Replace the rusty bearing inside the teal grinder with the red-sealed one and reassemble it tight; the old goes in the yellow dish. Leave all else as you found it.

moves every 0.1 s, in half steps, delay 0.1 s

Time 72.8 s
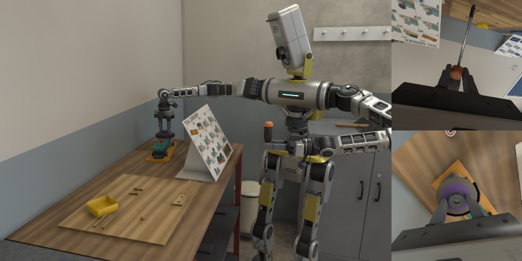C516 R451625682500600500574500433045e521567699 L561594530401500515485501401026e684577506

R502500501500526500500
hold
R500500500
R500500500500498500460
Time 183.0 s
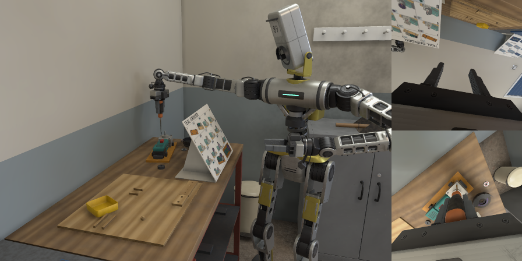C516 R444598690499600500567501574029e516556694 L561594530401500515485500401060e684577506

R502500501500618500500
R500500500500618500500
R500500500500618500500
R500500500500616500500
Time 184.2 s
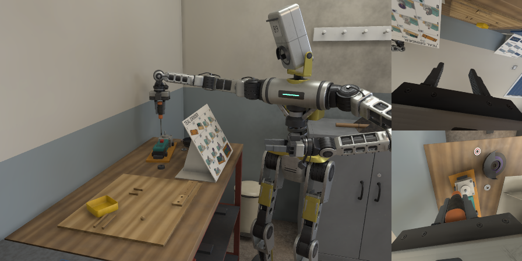C516 R444600690500600501600500499029e515556694 L561594530401500515485500401060e684577506

R498504499500380500500e501502503
R498504499500380500500
R498504499500380500500
R500504500500382500500
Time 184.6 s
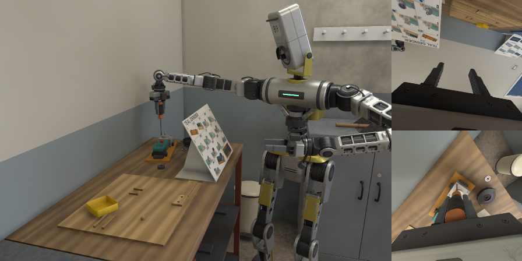C516 R444599690499600501556500583029e516556694 L561594530401500515485500401060e684577506

R500504500500382500500
R498504499498380499500e500506500
R498504499498380499500
R498504499500380500500
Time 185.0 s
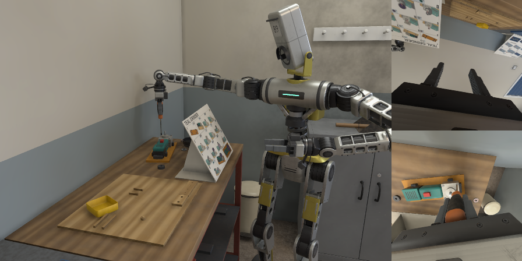C516 R444599690499600500472500596029e516556694 L561594530401500515485501401060e684577506

R500504500500380500500
R500504500498380499500
R500504500498380499500
R498504499500380500500e498504499
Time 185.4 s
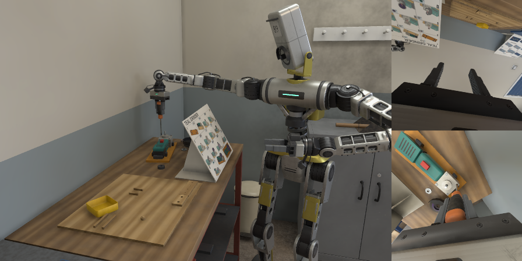C516 R444599690500600499408500540029e516555694 L561594530401500515485500401060e684577506

R498504499500380500500
R498504499500380500500
R500504500500382500500
R500504500500382500500
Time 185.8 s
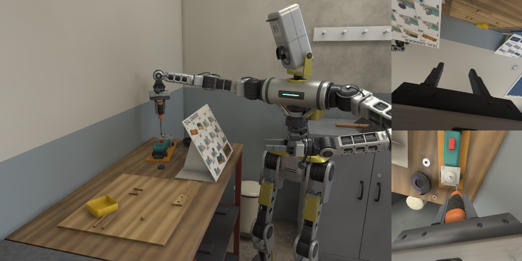C516 R444599690500600499406500465029e515555694 L561594530401500515485500401060e684577506

R500504500498388499500
R500504500498428499500
R498504499500472500500
hold
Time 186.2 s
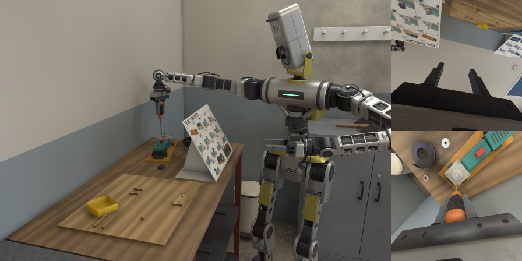C516 R444599690501600500445500416029e515555694 L561594530401500515485500401060e684577506

hold
R500494500
R500488500498508499500
R500488500500548500500e496508499
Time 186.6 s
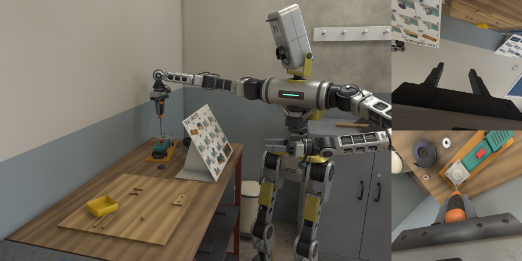C516 R444598690501600499444500417029e515555693 L561594530401500515485500401060e684577506

R500494500500592500500
R498498499500612500500
R500500500500616500500
R498500499500618500500
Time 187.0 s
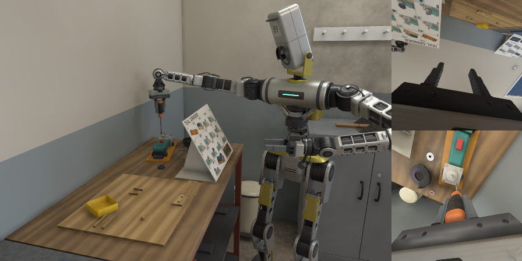C516 R444598690501600499402500479029e515556693 L561594530401500515485500401060e684577506

R500500500500618500500
R500500500500616500500
R500498500500616500500e502506504
R500498500500618500500
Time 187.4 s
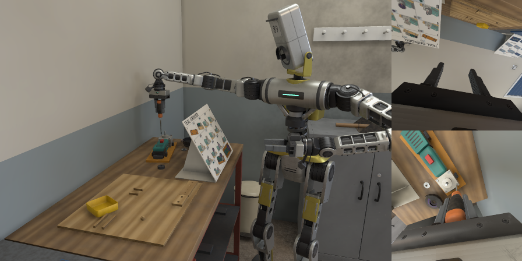C516 R444598690500600499421500561029e515556694 L561594530401500515485500401060e684577506

R500500500500618500500
R500500500500618500500
R500500500500618500500
R500500500500616500500
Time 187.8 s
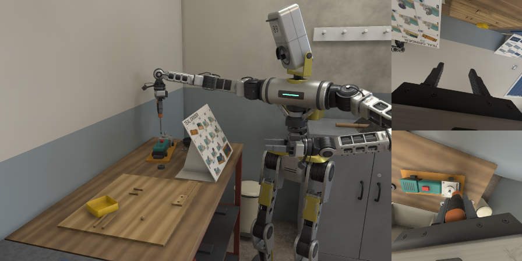C516 R444598690499600499497501600029e516555694 L561594530401500515485500401060e684577506

R500500500500616500500e499506502
R500498500500618500500
R500498500500618500500
R502500501500618500500
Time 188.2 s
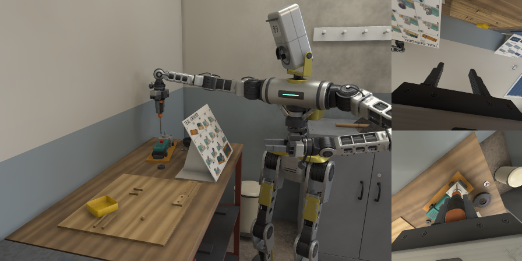C516 R444598690499600500575501567029e515556694 L561594530401500515485500401060e684577506

R500500500500618500500
R500500500500618500500
R500500500500616500500e497506498
R500500500500616500500
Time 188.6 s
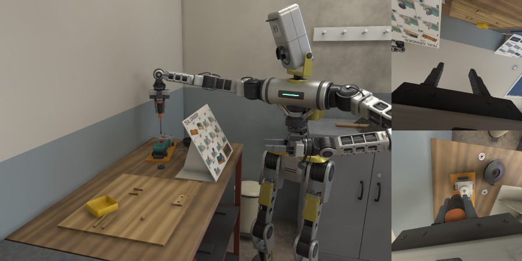C516 R444598690499600501599501485029e515556694 L561594530401500515485501401060e684578506

R500500500498610499500
R500508500500570500500
R501516498500518500500
R502512501500456500500
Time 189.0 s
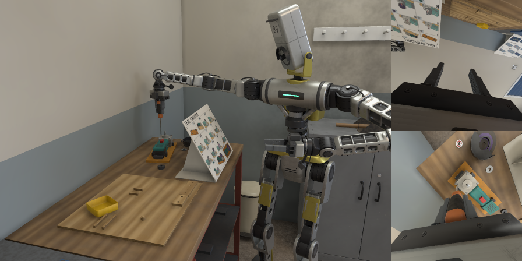C516 R444599690501600501579500439029e515556693 L561594530401500515485500401060e684578506

R499506502500406500500
R499504502500386500500
R498504499500382500500e504504505
R498504499500382500500
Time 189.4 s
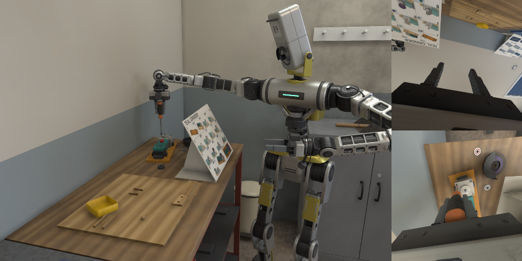C516 R444599690500600501600500499029e515556694 L562594530401500515485500401060e684578506

R497504501500380500500
R497504501500380500500
R498504499500382500500
R498504499500382500500e502506504
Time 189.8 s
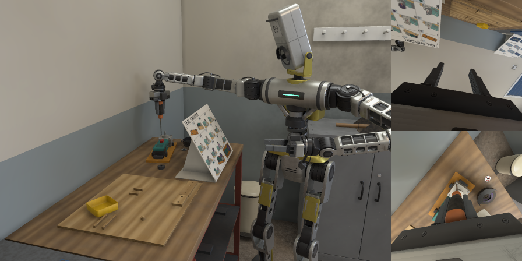C516 R444599690499600501564500577029e516556694 L562594530401500515485501401060e684577506

R500504500499380502500
R498504499499380502500
R498504499500382500500
R498504499500382500500
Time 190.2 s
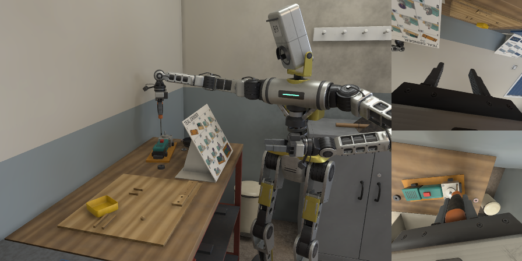C516 R444599690499600500482500598029e516556695 L562594530401500515485500401060e684577506

R498504499500380500500
R497504501498380499500
R497504501498382499500e495506497
R498504499500382500500
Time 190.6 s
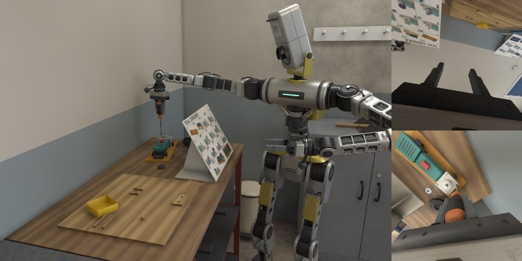C516 R444599690500600499408501540029e515556694 L561594530401500515485500401060e684577506

R500504500500380500500
R500504500500380500500
R500504500498382499500
R500504500498382499500
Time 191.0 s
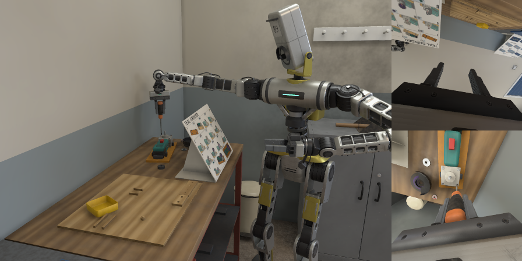C516 R444599690501600499411500455029e515555694 L561594530401500515485500401060e684577506

R500504500500388500500
R500504500500428500500
hold
hold
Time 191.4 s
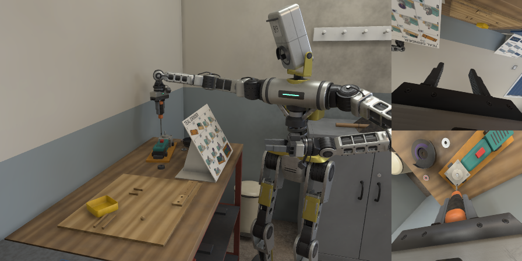C516 R444599690501600500445500416029e515555694 L561594530401500515485500401060e684577506

hold
R498494499
R498486499498506499500
R500488500500548500500e496508499
R502494501500592500500
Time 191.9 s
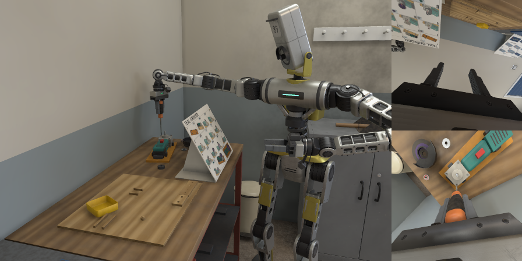C516 R444598690501600499441500420029e515556693 L561594530401500515485500401060e684577506

R498498499500612500500
R500500500500616500500
R498500499500618500500
R500500500500618500500
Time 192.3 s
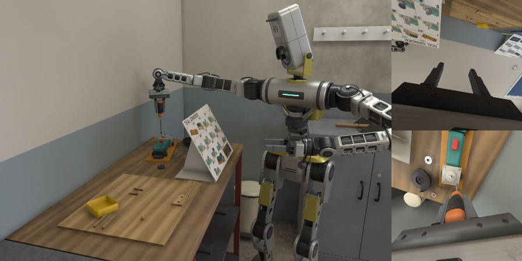C516 R444597690501600499402500479029e515556693 L561594530401500515485500401060e684577506

R500500500500618500500
R500500500499616502500e504506508
R500498500499616502500
R500498500500618500500
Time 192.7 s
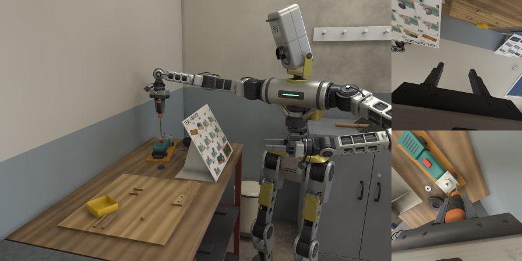C516 R444597690499600499421500561029e515556694 L561594530401500515485500401060e684577506

R500500500501618498500
R500500500500618500500
R500500500500618500500
R502500501500618500500e499506502
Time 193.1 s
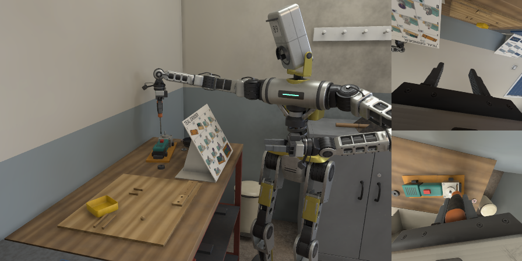C516 R444597690499600500497500600029e516556694 L561594530401500515485500401060e684577506

R500500500500616500500
R500500500500616500500
R500500500500618500500
R500498500500618500500
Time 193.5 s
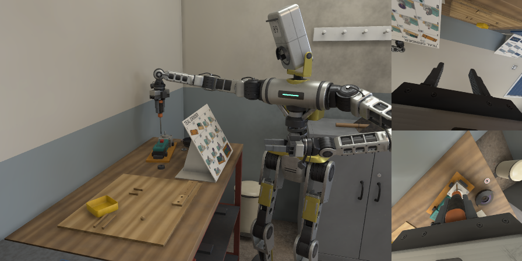C516 R444597690499600501574500567029e515556694 L561594530401500515485500401060e684578506

R500498500500618500500
R502500501500618500500
R500500500500618500500e498504499
R500502500500610500500
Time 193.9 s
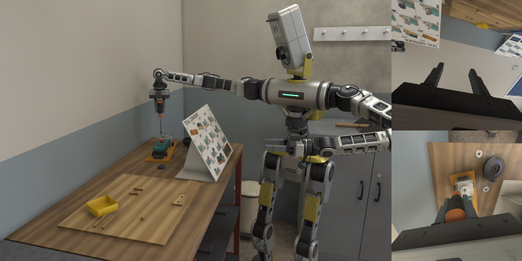C516 R444597690500600502599501485029e515556694 L561594530401500515485500401060e684577506

R500508500500568500500
R500516500500516500500
R500512500500456500500
R500506500500408500500
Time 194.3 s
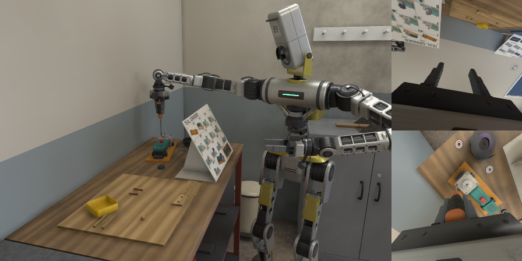C516 R444599690500600501582500443029e515556694 L562594530401500515485500401060e684577506

R499504502500386500500e504506505
R499504502500382500500
R499504502500380500500
R497504501500380500500
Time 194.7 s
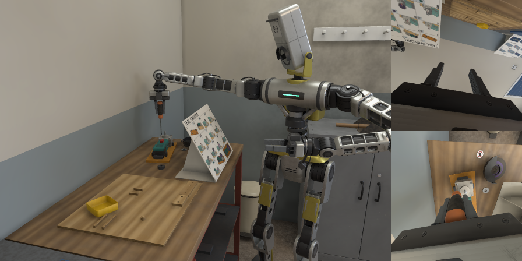C516 R444599690500600501599500510029e515557694 L561594530401500515485501401060e684578506

R497504501500380500500
R498504499500380500500
R498504499499382502500
R498504499499382502500e502506504
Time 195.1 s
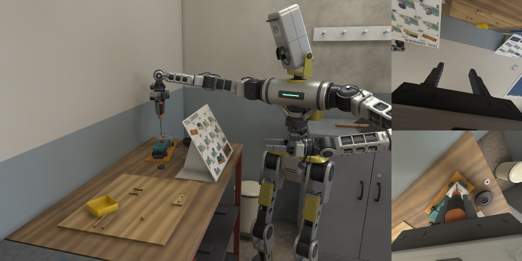C516 R444599690499600500546500589029e516555694 L561594530401500515485500401060e684578506

R498504499500380500500 Le499492497
R498504499500380500500
R498504499500380500500
R498504499499380502500e499502502
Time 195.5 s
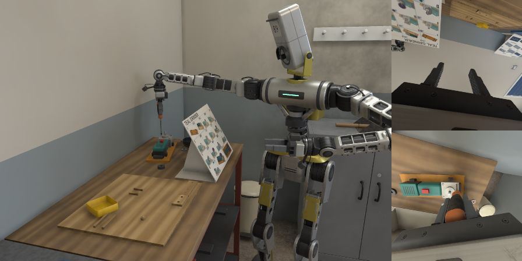C516 R444599690499600500462500592029e516555694 L562594530401500515485500401060e684577506

R498504499498380499500
R498504499498382499500
R500504500500382500500
R500504500497380501500
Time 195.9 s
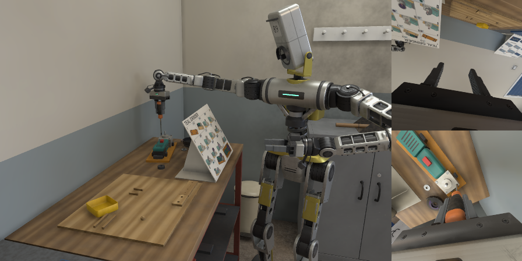C516 R444599690500600499405500530029e515555694 L561594530401500515485501401060e684577506

R500504500498380499500e496506499
R498504499500380500500
R498504499500380500500
R500504500498390499500
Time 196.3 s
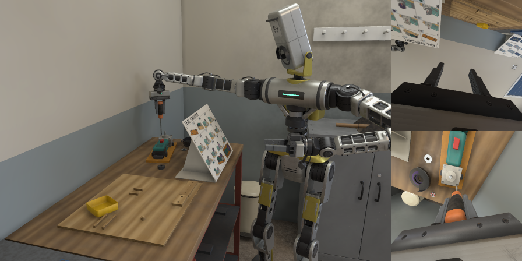C516 R444599690501600500416500445029e515556694 L561594530401500515485500401060e684577506

R500504500498430499500
R498504499500472500500
hold
hold
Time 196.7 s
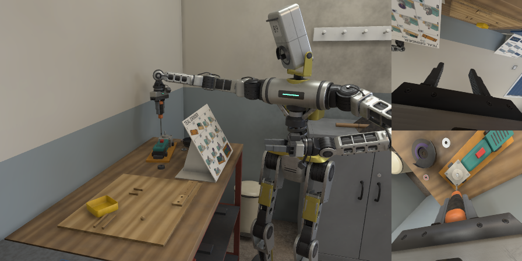C516 R444599690501600500446500416029e515556693 L562594530401500515485500401060e684577506

R500494500
R500488500498508499500
R500488500498548499500
R500494500500592500500
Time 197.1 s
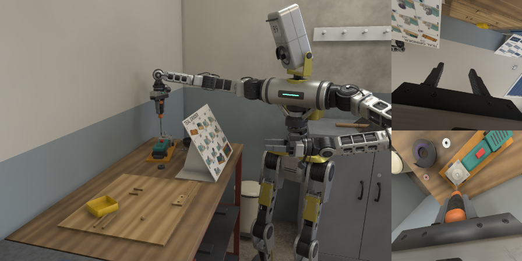C516 R444598690501600499444500417029e515556693 L561594530401500515485500401060e684577506

R500498500500612500500e502506504
R498500499500616500500
R498500499500618500500
R500500500500618500500
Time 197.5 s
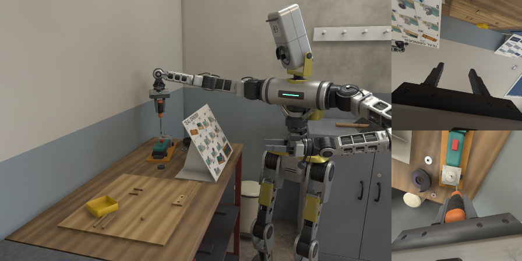C516 R444597690501600499401500489029e515556693 L561594530401500515485500401060e684577506

R500498500500618500500
R500498500500618500500
R500500500500616500500
R500500500500616500500e502506504
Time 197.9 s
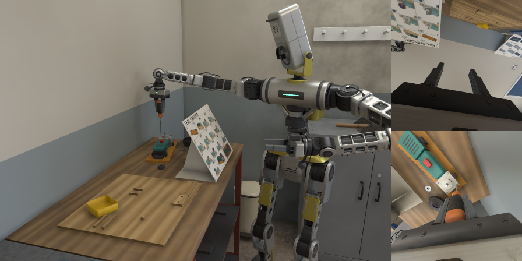C516 R444597690499600499428500570029e515555694 L561594530401500515485500401060e684577506

R500500500500618500500
R500500500500618500500
R502500501500618500500
R500498500500618500500
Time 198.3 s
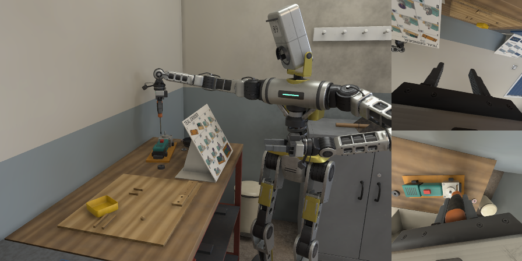C516 R444597690499600499497500600029e515556694 L561594530401500515485500401060e684577506

R500498500500618500500e497506501
R500500500500616500500
R500500500500616500500
R500500500500618500500
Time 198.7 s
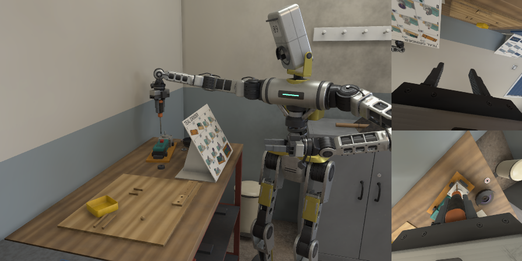C516 R444597690498600501575501567029e515556694 L561594530401500515485500401060e684577506

R500500500500618500500
R500500500498618499500
R502500501498618499500
R500500500500608500500e497506501
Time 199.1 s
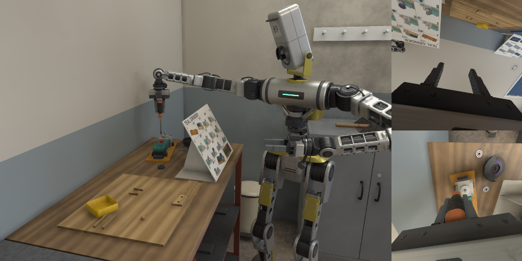C516 R444597690500600501597500474029e515556693 L561594530401500515485500401060e684577506

R500508500500568500500
R501516498500518500500
R502514501500456500500
R499506502500408500500
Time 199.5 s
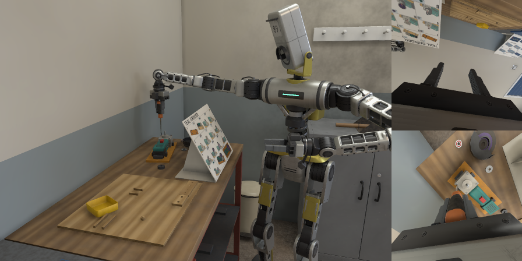C516 R444599690500600501582501443029e515557694 L561594530401500515485500401060e684577506

R497504501500386500500
R497504501500380500500
R498504499500380500500
R500504500500382500500e504506505
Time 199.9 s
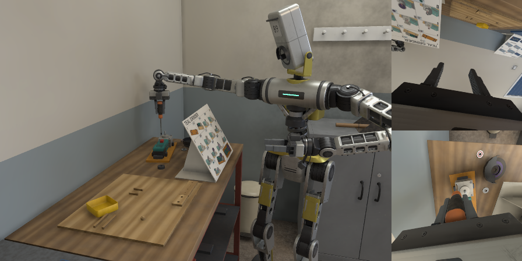C516 R444599690500600501598500521029e515556694 L562594530401500515485500401060e684577506

R499504502500380500500
R497504501500380500500
R497504501500380500500
R498504499499380502500
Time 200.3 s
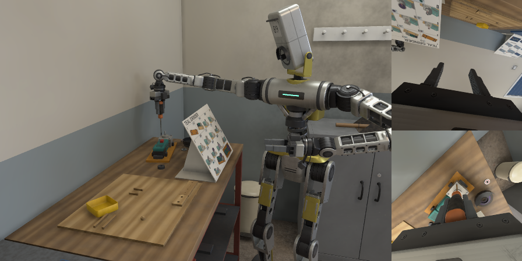C516 R444599690499600500546500589029e515556694 L562594530401500515485500401060e684577506

R498504499499382502500
R498504499500382500500e499504502
R498504499500380500500
R498504499500380500500
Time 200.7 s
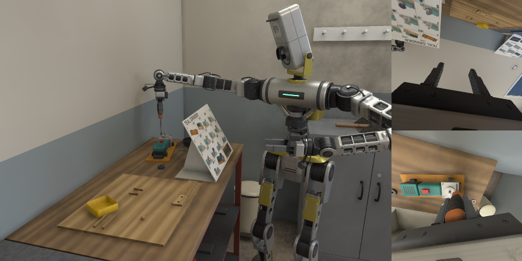C516 R444599690499600500462500593029e515556694 L562594530401500515485500401060e684577506

R500504500497380501500
R499504502497380501500
R498504499498380499500
R498504499500380500500e497506498
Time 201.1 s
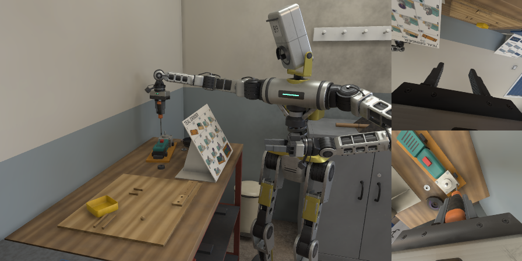C516 R444599690499600499408500540029e516556694 L562594530401500515485500401060e684577506

R498504499500380500500
R498504499498380499500
R498504499498380499500
R500504500500388500500
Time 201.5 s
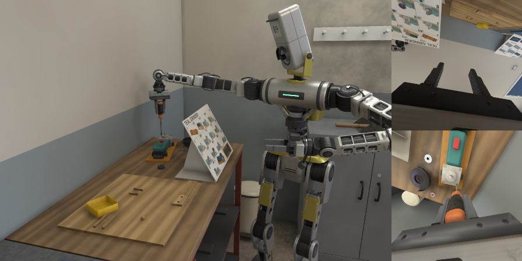C516 R444599690501600499411500455029e515556693 L562594530401500515485500401060e684577506

R500504500500430500500
R500504500498474499500
hold
R500504500500498500500
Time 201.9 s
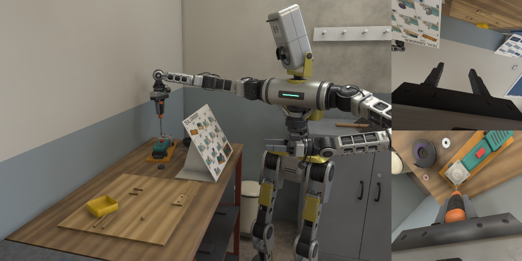C516 R444599690501600500445500416029e515556693 L561594530401500515485500401060e684577506

hold
hold
R500496500
R500488500498508499500
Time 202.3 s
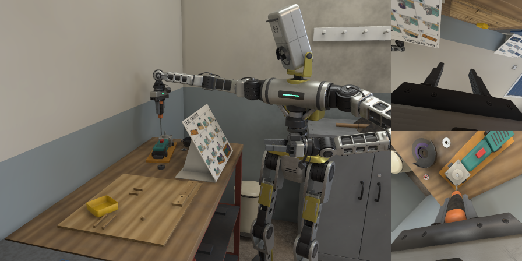C516 R444599690501600500446500416029e515556693 L561594530401500515485500401060e684577506

R500488500500548500500
R498494499500592500500
R498498499500612500500e501506503
R500500500500616500500
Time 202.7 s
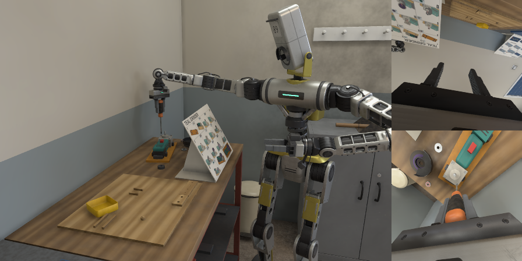C516 R444597690501600499420500440029e515555693 L561594530401500515485500401060e684577506

R500500500500616500500
R500500500500618500500
R498498499500618500500
R500498500500618500500
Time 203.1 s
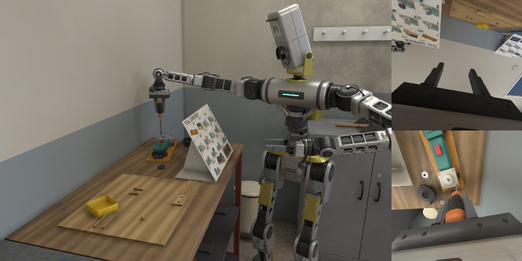C516 R444597690500600499403500522029e515556693 L561594530401500515485500401060e684577506

R500500500500616500500e502506504
R500500500499616502500
R500500500500618500500
R502500501500618500500
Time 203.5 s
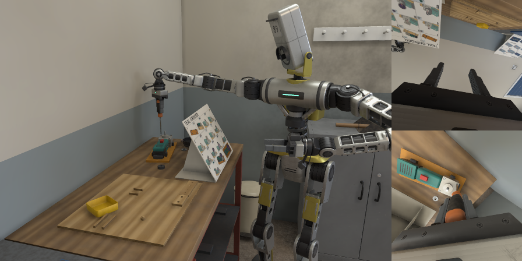C516 R444597690499600499464500593029e515556694 L561594530401500515485501401060e684577506

R500500500500618500500
R500498500500618500500
R500498500500618500500e497506501
R500500500500616500500
